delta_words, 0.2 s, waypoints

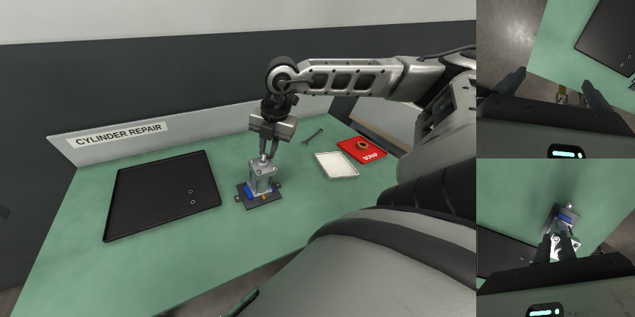R 86 317 345, 0 100 0, 87 0 -50, 20. L -409 224 77, 0 100 0, 84 0 54, 110. Base. Head -33 45. Camera 476, 0 71 71, 100 0 0

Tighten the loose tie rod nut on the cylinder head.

R left 2 away 1 ccw 28 L right 1 away 1 B500500500 E501500
